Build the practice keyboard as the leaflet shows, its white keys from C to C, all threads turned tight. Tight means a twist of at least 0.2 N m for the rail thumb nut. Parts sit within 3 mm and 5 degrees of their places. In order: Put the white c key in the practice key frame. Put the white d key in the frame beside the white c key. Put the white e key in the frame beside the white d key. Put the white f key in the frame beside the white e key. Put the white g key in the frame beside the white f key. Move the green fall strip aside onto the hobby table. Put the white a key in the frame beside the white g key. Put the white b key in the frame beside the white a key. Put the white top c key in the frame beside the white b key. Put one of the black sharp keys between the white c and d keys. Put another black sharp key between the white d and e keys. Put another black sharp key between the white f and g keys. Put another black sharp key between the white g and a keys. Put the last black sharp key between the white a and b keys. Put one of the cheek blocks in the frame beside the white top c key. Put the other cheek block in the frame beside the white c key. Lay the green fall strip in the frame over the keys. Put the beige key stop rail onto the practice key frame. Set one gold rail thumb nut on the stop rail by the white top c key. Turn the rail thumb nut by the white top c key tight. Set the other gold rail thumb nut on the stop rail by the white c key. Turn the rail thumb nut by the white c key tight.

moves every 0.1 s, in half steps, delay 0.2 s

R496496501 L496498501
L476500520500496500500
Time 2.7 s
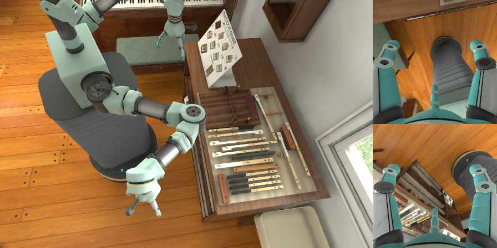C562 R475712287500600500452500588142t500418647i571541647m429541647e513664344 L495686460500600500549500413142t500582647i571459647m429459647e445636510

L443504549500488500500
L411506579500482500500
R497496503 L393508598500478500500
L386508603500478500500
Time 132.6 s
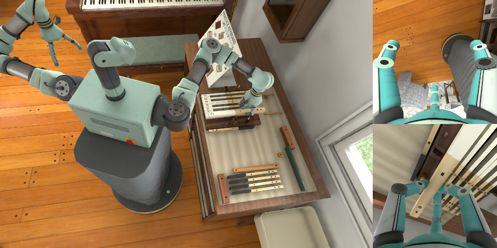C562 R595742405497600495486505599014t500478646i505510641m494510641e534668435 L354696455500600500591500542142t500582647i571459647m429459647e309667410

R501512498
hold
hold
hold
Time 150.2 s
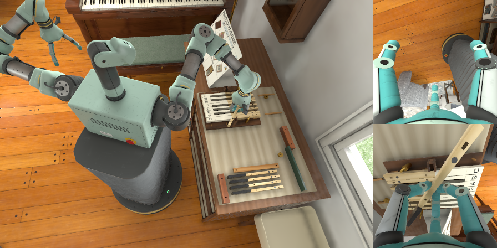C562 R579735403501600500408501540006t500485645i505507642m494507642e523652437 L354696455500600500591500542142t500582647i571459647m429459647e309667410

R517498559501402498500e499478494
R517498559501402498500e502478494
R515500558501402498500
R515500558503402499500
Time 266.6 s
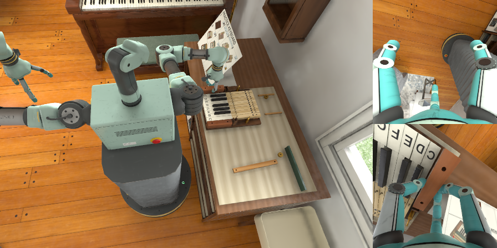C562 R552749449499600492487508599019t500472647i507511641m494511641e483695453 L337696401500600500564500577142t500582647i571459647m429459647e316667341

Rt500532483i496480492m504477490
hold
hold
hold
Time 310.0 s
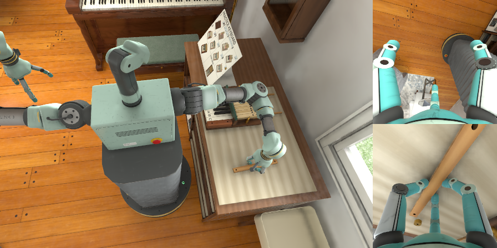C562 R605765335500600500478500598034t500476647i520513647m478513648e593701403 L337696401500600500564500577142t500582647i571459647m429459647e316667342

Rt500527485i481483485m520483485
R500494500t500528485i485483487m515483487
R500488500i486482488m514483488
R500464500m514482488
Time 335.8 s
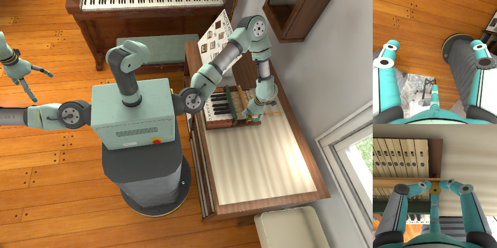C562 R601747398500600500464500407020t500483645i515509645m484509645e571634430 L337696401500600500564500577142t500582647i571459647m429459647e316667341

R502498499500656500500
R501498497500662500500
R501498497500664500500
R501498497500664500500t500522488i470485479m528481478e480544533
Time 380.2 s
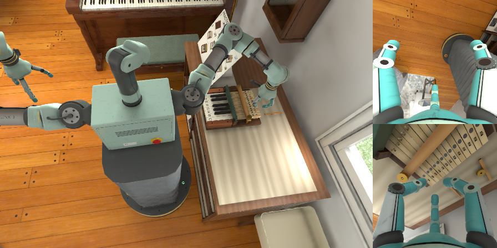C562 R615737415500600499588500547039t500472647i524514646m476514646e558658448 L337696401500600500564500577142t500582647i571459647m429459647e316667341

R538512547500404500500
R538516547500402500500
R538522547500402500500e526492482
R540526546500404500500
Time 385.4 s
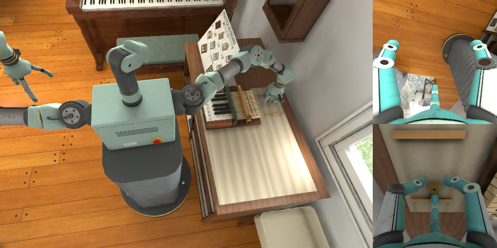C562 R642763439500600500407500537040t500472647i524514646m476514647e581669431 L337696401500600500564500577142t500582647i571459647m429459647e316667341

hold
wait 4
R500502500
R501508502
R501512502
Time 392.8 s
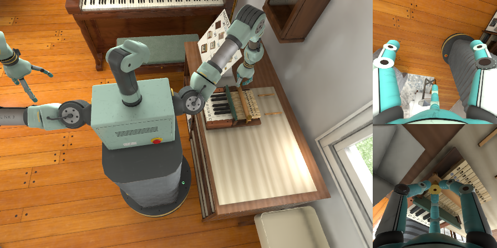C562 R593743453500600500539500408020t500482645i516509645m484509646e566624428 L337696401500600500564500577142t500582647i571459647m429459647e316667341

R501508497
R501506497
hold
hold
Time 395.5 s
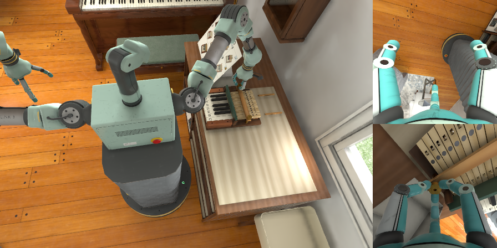C562 R593747452500600500406500465020t500483645i516508645m484509645e552632442 L337696401500600500564500577142t500582647i571459647m429459647e316667341

R499498498502656499500
R499498498502654499500
R499498498500654500500e445558540
R499498498501656502500i472486481
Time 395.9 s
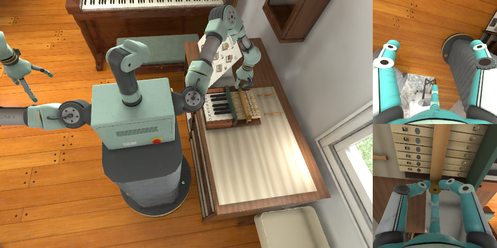C562 R593747452500600500407500537020t500483645i516508645m484509645e545637448 L337696401500600500564500577142t500582647i571459647m429459647e316667341

R499496498503656501500
R499496498502656499500e457562529
R499496498502656499500t500517491i478489487m521486486
R499496498500656500500t500506497i492496496m508495496
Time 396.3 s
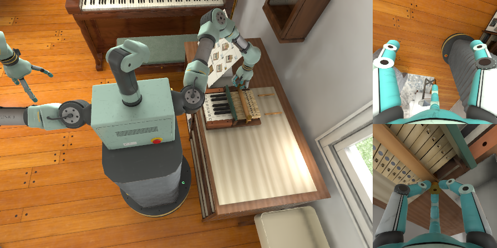C562 R593747452500600500465500594020t500483645i516509645m484509645e537646454 L337696401500600500564500577142t500582647i571459647m429459647e316667341

R499496498501648502500t500499500i501500500m500501500e471560518
R500498500500610500500t500498500i502501500m499501500
R502498499t500497500i502501500m498501500
R502498499500528500500t500496500i503502500m497501500
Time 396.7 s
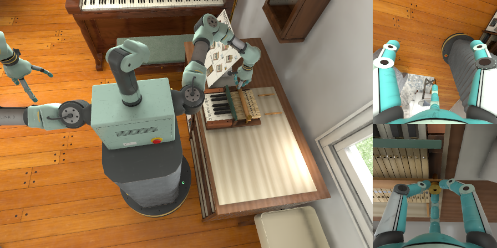C562 R593747452500600500544500590024t500481646i517509646m483511646e531655458 L337696401500600500564500577142t500582647i571459647m429459647e316667341

Rt500494501i504503501m495501500
Ri504503501m496502500
hold
R501498497500492500500
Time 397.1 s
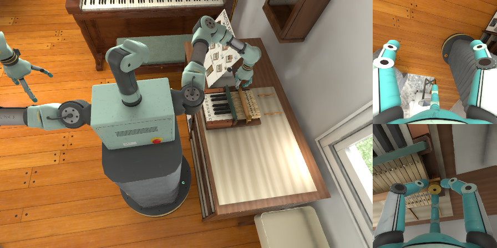C562 R593746453500600500561500580034t500475646i521512646m478513646e529659459 L337696401500600500564500577142t500582647i571459647m429459647e316667341

R501498497500454500500t500499500i501501500e509478495
R501498497500410500500i501501500
R501498497500374500500
R502498499500358500500e527448483
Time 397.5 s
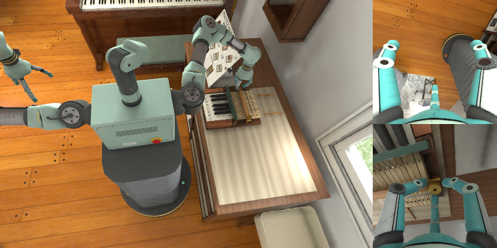C562 R593746452500600500552500586037t500473647i523513646m477513646e530658459 L337696401500600500564500577142t500582647i571459647m429459647e316667341

R502498499500352500500
R502498499500350500500e537442476
R500498500500348500500
R499498498500348500500
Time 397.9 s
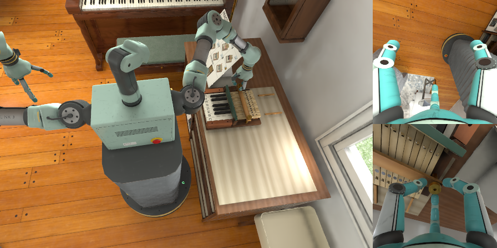C562 R593746452500600500480500598038t500473647i523514646m477514646e534650456 L337696401500600500564500577142t500582647i571459647m429459647e316667341

R499498498500348500500e546448468
R501498497500348500500
R502498499500348500500e554448458
R502498499500348500500
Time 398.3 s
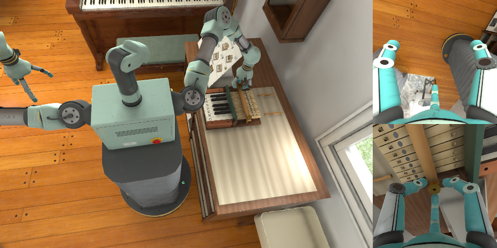C562 R593747452500600500415500553038t500473647i523514646m477514646e540641451 L337696401500600500564500577142t500582647i571459647m429459647e316667341

R500498500500348500500
R500498500499350498500
R500496500499350498500
R502496499500350500500
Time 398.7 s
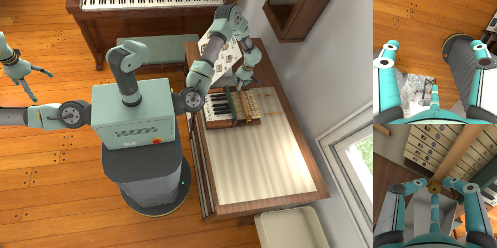C562 R593747452500600500403500474038t500473647i523514646m477514646e549633444 L337696401500600500564500577142t500582647i571459647m429459647e316667341

R502496499500348500500
R502498499500348500500
R502498499500348500500
R500498500500350500500t500504500i497498500m503498500
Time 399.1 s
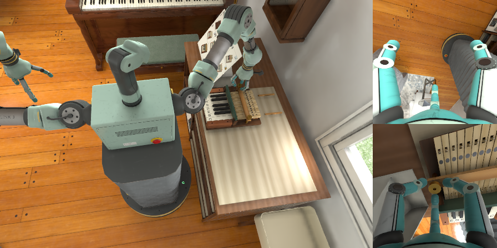C562 R593746452500600500461500408038t500473647i523514646m477514646e559628436 L337696401500600500564500577142t500582647i571459647m429459647e316667341

R500498500500350500500t500511500i491494500m509494500
R500498500500358500500t500507498i492495497m508495497
R501498497500394500500t500502500i498499500m501499500
Rt500505498i494497498m505498498
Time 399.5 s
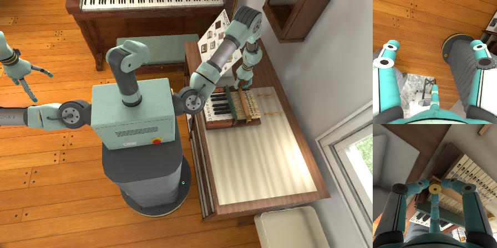C562 R593746453500600500531500405026t500480647i519511647m482510646e564627431 L337696401500600500564500577142t500582647i571459647m429459647e316667341

Rt500515494i483489492m517491492
R499498498500492500500t500524487i472483481m528484481
Rt500526485i470482477m531483477
Rt500524486i472482478m529484479
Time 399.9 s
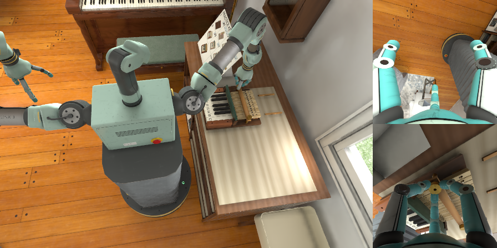C562 R593746453500600500562500422021t500482646i515510646m483509645e568626427 L337696401500600500564500577142t500582647i571459647m429459647e316667341

R501496497500508500500t500522487i473483480m528485480
R501496497500546500500t500521488i474483481m528485481
R501496497500588500500
R501496497500624500500m527485482
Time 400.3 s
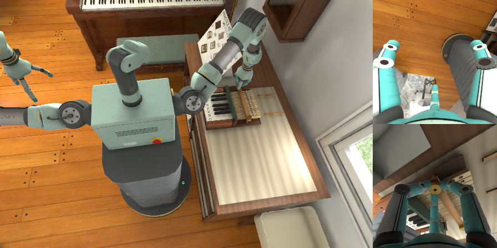C562 R593747453500600500562500421020t500483646i515510645m484509645e568626427 L337696401500600500564500577142t500582647i571459647m429459647e316667341

R499496498502642499500
R499496498502648499500
R499496498502650499500i474485481m526485482
R501496497501650502500
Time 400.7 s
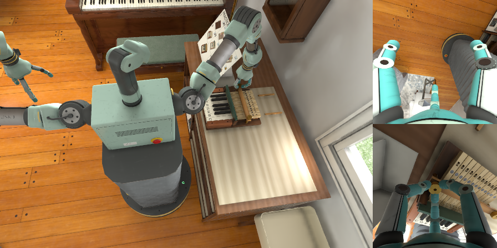C562 R593747453500600500503500400020t500483646i516509646m485509645e564627431 L337696401500600500564500577142t500582647i571459647m429459647e316667341

R501496497500650500500
R501496497500650500500
R499496498502650499500
R499496498502650499500e443536549
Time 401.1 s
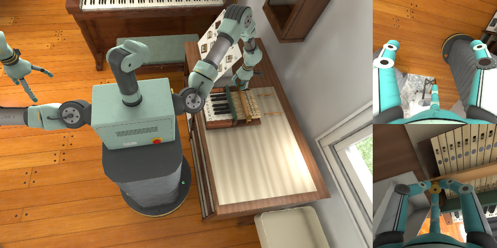C562 R593747453500600500423500436020t500483646i516509645m485509645e555630440 L337696401500600500564500577142t500582647i571459647m429459647e316667341

R499496498502650499500m525484482
R499496498500650500500i473486481
R499496498500650500500
R499496498500650500500e445552540
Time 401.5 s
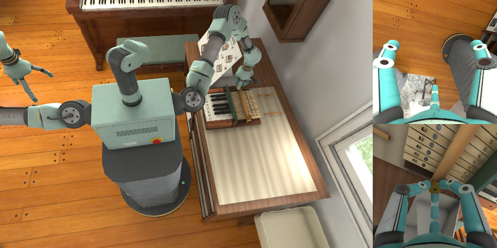C562 R593747452500600500400500501020t500483646i516509645m484509645e548634445 L337696401500600500564500577142t500582647i571459647m429459647e316667341

R499496498502650499500
R499496498502650499500
R499496498502650499500
R499496498502650499500e460560527
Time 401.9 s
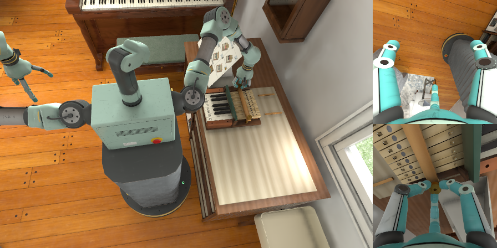C562 R593747452500600500432501573020t500483646i515510645m484508645e540642452 L337696401500600500564500577142t500582647i571459647m429459647e316667341

R499496498503650501500t500516492i480488488m520488488
R499496498503650501500t500506498i493496497m507496497
R499496498501642502500t500499500i501500500m499500500
R500496500500606500500t500498500i502501500m499501500e477542512
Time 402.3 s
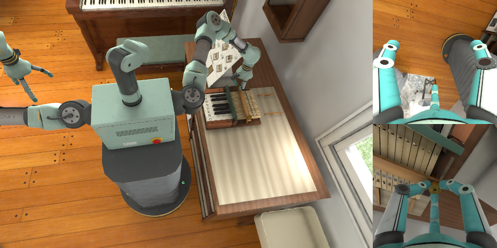C562 R593747452501600500505500600020t500482646i515510646m484508645e533651456 L337696401500600500564500577142t500582647i571459647m429459647e316667341

R502498499500562500500t500497499i502502499m498501499
Rt500496499i503502499m497501499
Rt500495500i504502500m496502500
R501498497i504502501m496503501
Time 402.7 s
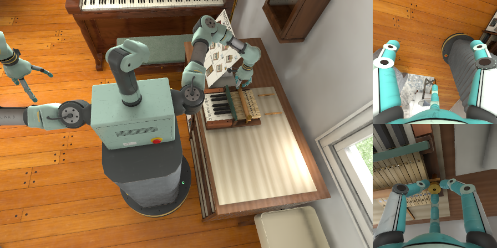C562 R593746453500600500557500582027t500479646i517511645m481511646e530658459 L337696401500600500564500577142t500582647i571459647m429459647e316667341

Rt500497501i503501501m498502501
R501498497500492500500
R501498497500456500500
R501498497500412500500e514468492
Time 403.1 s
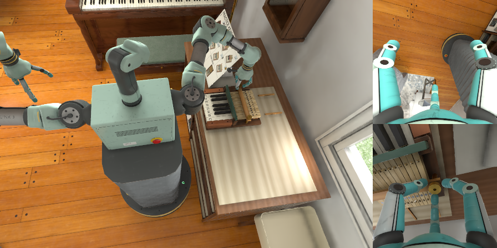C562 R593746453500600500558500582036t500474646i522513646m477513646e529658459 L337696401500600500564500577142t500582647i571459647m429459647e316667341

R501498497500376500500
R502498499500358500500e529446482
R502498499500352500500
R502498499500350500500e535442477
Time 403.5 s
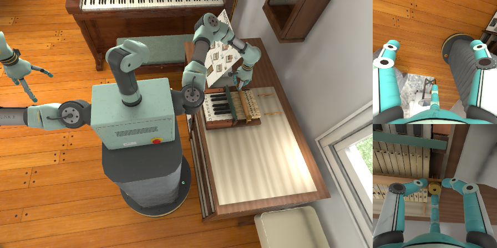C562 R593746452500600500508500600036t500474647i522513646m477513646e532652457 L337696401500600500564500577142t500582647i571459647m429459647e316667341

R500498500498350501500
R502498499500350500500e541444471
R502498499500350500500
R501498497500348500500e550446463
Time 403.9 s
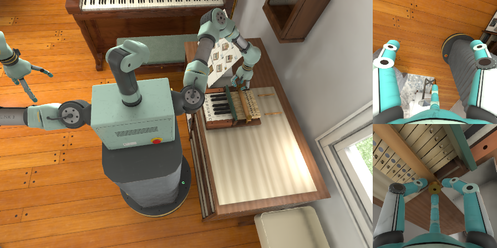C562 R593746452500600500442500581036t500474647i522513646m477513646e537646454 L337696401500600500564500577142t500582647i571459647m429459647e316667341

R501498497499348498500
R500498500499350498500
R500498500500350500500
R500498500500350500500
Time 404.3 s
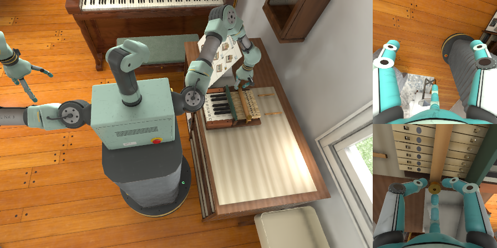C562 R593747452500600500400500503036t500474647i522513646m477513646e546635447 L337696401500600500564500577142t500582647i571459647m429459647e316667341

R502498499500350500500
R502498499500350500500
R500498500500350500500
R500498500500350500500
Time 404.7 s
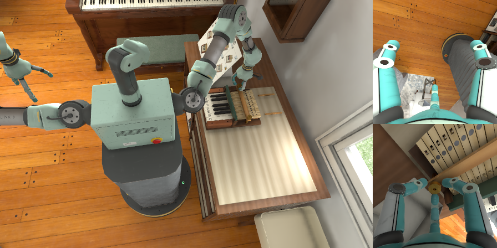C562 R593747452500600500422500438036t500474647i522513646m477513646e553631442 L337696401500600500564500577142t500582647i571459647m429459647e316667341

R500498500500350500500
R502498499500350500500t500504500i497498500m503498500
R499498498500350500500t500508500i494497500m507496500
R501498497500358500500t500507498i492495497m509495497
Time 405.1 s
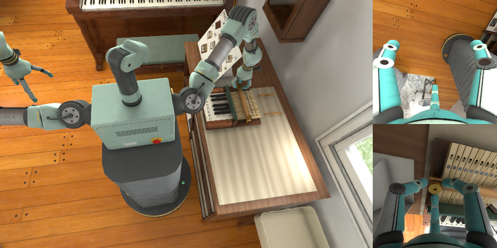C562 R593747452500600500491500400036t500474647i522513646m477513646e561628435 L337696401500600500564500577142t500582647i571459647m429459647e316667341

R499498498500396500500t500502500i498499500m502499500
R502498499500438500500t500501500i499499500m501499500
Rt500512495i487491493m514493493
Rt500522489i474485483m526485483
